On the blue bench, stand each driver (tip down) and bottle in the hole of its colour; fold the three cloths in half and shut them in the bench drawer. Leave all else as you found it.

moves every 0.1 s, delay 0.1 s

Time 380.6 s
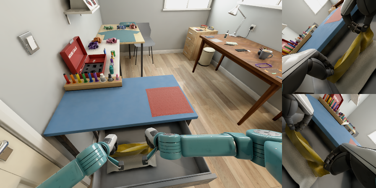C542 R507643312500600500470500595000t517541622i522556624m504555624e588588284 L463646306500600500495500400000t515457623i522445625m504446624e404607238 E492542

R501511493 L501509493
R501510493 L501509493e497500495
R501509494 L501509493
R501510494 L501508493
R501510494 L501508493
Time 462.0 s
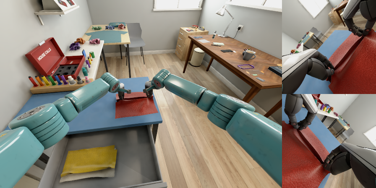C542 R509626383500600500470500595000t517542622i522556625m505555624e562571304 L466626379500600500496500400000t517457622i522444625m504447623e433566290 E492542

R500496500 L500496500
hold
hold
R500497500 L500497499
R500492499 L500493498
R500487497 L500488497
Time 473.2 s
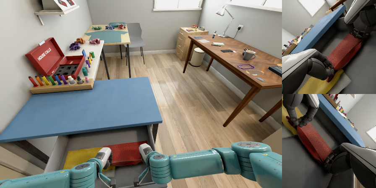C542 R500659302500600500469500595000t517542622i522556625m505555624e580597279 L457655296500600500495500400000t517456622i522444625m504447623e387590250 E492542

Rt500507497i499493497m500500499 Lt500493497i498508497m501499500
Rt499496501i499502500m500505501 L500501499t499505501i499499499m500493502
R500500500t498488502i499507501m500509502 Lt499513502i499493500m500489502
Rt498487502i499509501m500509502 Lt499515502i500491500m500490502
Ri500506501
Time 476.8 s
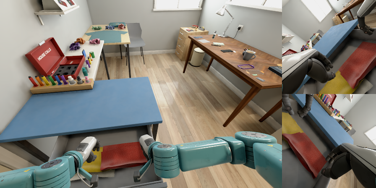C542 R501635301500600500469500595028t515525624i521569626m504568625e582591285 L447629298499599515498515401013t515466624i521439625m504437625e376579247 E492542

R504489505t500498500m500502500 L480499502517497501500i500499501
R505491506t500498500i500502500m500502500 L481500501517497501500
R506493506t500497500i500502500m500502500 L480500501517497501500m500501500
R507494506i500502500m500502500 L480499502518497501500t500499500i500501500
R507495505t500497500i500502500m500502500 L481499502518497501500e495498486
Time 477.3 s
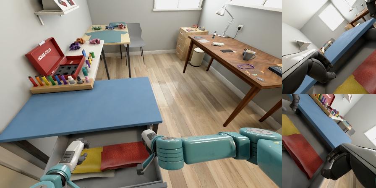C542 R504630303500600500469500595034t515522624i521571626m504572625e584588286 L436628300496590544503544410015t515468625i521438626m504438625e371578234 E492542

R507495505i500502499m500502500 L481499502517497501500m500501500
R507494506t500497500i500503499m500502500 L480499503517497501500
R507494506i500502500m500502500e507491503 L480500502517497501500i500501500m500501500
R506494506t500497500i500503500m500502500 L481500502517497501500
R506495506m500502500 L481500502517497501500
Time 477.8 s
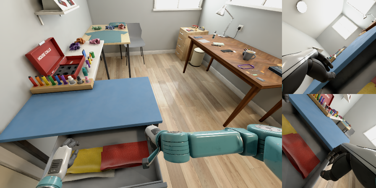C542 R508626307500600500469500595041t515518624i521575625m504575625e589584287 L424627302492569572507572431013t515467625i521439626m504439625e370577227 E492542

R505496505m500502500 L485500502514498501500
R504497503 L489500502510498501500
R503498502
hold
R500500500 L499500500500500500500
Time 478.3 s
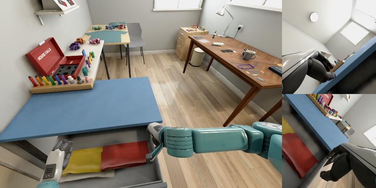C542 R510625308500600500469500595044t514517624i521576625m504577625e591582287 L420626303489558581508582443013t515467625i521440626m504439625e371579226 E492542

hold
hold
B496501500
B486501500
L500499499 B471500500
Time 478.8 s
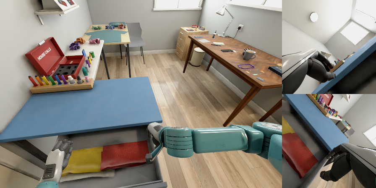C543 R510625308500600499469501595044t514517624i521576625m504577625e591582286 L419626303489558581508582443013t515467625i521440626m504439625e371579225 E492542

B457500500
B447500500
B443500500
B444500500
B450500500
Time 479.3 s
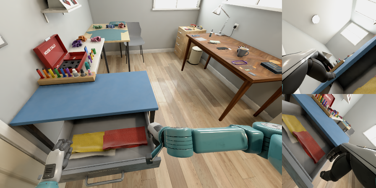C542 R509625308500600500469500595044t514517624i521576625m504577625e590582290 L419626303489558581508582443013t515467625i521440626m504439625e370579229 E492542

B460500500
B473500500
B489500500
hold
hold
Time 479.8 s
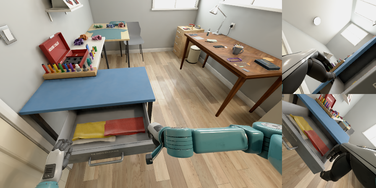C542 R509625308500600500469500595044t514517624i521576625m504577625e591583287 L419626303489558581508582443013t515467625i521440626m504439625e370579226 E492542

hold
hold
hold
hold
L501503496t500498500i500502500m500502500
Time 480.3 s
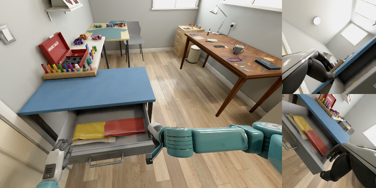C542 R509625308500600500469500595044t514517624i521576625m504577625e591582287 L419626303489558581508582443013t515467625i521440626m504439625e370579226 E492542

L501506490t500495499i500504499m500501500
L502510484t500497500i500503500m500502500
L503513481t500498499i500502499m500501500
L503516482t501493498i500505498m500503499
L502519485t500496500i500505500m500504500
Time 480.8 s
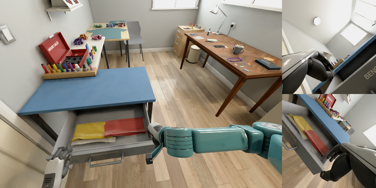C542 R509625308500600500469500595044t514517624i521576625m504577625e591582287 L420631296489558581508582443006t515464624i521443625m504441625e371581224 E492542

L501523490t500498501i500502501m500504500
L501526495t499499501i500502501m500504500
L500528498t499497500i500503500m500505500
L500529499t500496499i500504499m500501500
L500527500t501488496i499509497m500503499e512514506
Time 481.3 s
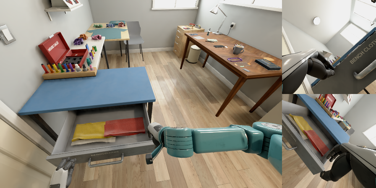C542 R509625308500600500469500595044t514517624i521576625m504577625e591582287 L421644293489557581508582443000t515459624i521448626m504448625e376587223 E492542

L500523501t502481492i499514494m500505497
L499518504t501488496i499509497m500503499
L499514505t501498499i500503499m500499500
L499509505t501500499i499502499
L500505504500500500500t501499499
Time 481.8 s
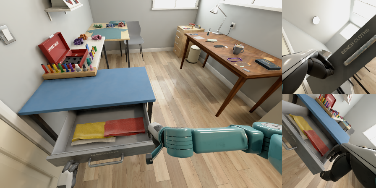C542 R509625308500600500469500595044t514517624i521576625m504577625e591582287 L421654294489557581508582443000t514457624i521449626m504449624e381593225 E492542

hold
L500501501
hold
Lm500501500
hold
L500500501
L500500503
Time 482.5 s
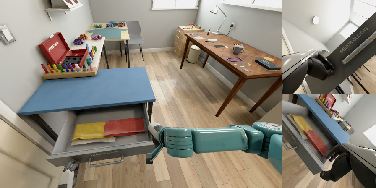C542 R509625308500600500469500595044t514517624i521576625m504577625e591582287 L420655295489557581508582443000t514458623i521449625m504449624e382594226 E492542

L499500506
L499500506
L499500506
L499500507
L499500509
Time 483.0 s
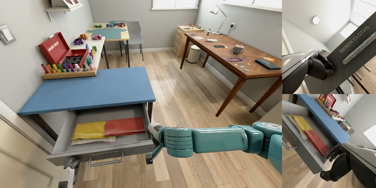C542 R509625308500600500469500595044t514517624i521576625m504577625e591582287 L420655298489557581508582443000t514458623i521449625m504450624e382594227 E492542

L499500510
L499500512
L498500514
L498500516
L497500517
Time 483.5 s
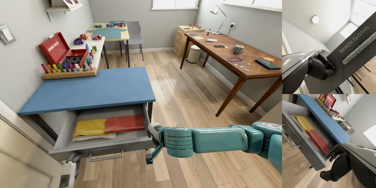C542 R509625308500600500469500595044t514517624i521576625m504577625e591582287 L419655304489557581508582443000t514459623i521449625m504450624e383595230 E492542

L497500518
L497500519
L497500521
L497500521e503499513
L497500521
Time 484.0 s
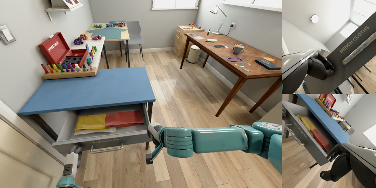C542 R509625308500600500469500595044t514517624i521576625m504577625e591583287 L418655313489557581508582443000t514459623i521449625m504450624e384595233 E492542

L497500520
L497500520i500502500
L497500520
L497500521
L498500520i500501499
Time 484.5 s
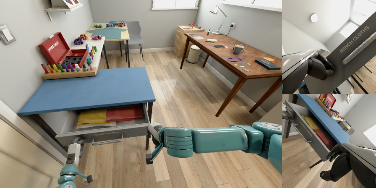C542 R509625308500600500469500595044t514517624i521576625m504577625e591583287 L416655324489557581508582443000t514459624i521450626m504450624e386595238 E492542

L498500520t501497499
L497500520
L497500521
L497500521
L497500520
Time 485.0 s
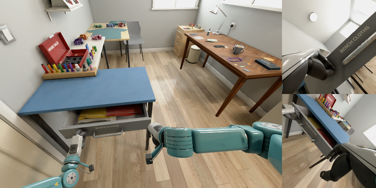C542 R509625308500600500469500595044t514517624i521576625m504577625e591583287 L415655334489557581508582443000t514459623i522449625m504450624e389596243 E492542

L497500520
L497500521
L497500521
L497500520
L497500520
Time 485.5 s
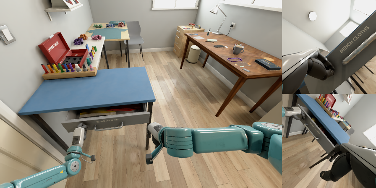C542 R509625308500600500469500595044t514517624i521576625m504577625e591582287 L414655345489557581508582443000t514459623i522449625m504450624e394596249 E492542

L498500520e510498515
L498500519
L498500518
L498500516
L498500515
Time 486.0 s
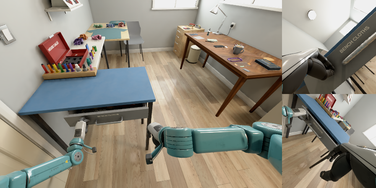C542 R509625308500600500469500595044t514517624i521576625m504577625e591582287 L412655354489557581508582443000t514459623i522449625m504450624e399596256 E492542

L498500514
L498500512
L499500510m500499501
L499500509
L499500508
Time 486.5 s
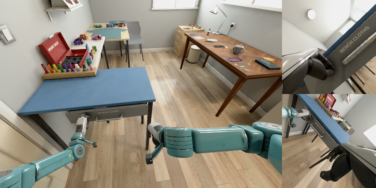C542 R509625308500600500469500595044t514517624i521576625m504577625e591582287 L412655361489557581508582443000t514459623i522449625m504450624e404596260 E492542

L499500506
hold
hold
hold
L500501501
L500501503
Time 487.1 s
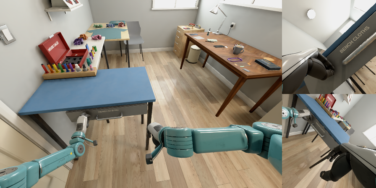C542 R509625308500600500469500595044t514517624i521576625m504577625e591582287 L411655363489557581508582443000t514459623i522449625m504450625e407596262 E492542

L500500504
L500500504m500499500
L500500504
L500500504
L499500504
